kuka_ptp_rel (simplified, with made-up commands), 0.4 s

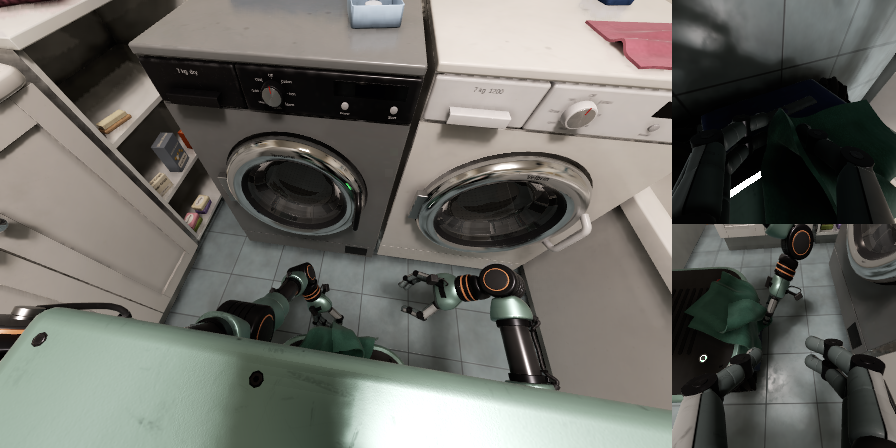R joints -13 17 109 60 -90 7, 343 -153 392, -1 68 -73, 100 1 -1, 47, tips 0 -32 145, 12 31 146, -12 31 147. L joints 14 -7 32 26 -76 72, 275 43 158, -45 -50 -74, 1 -83 56, 28, tips 0 21 145, 12 -24 146, -12 -23 146. Torso joints 323. Base. Head 9 57. Camera 120 10 1071, 53 8 -84, 15 -99 0

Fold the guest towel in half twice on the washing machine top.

R: GRIP(46.8)
L: GRIP(15.3)
L: SET_thumb({thumb_x 0.0, thumb_y -5.8, thumb_z 0.0})
L: SET_index({index_x 0.0, index_y 4.4, index_z 0.0})
L: SET_middle({middle_x 0.0, middle_y 4.4, middle_z 0.0})
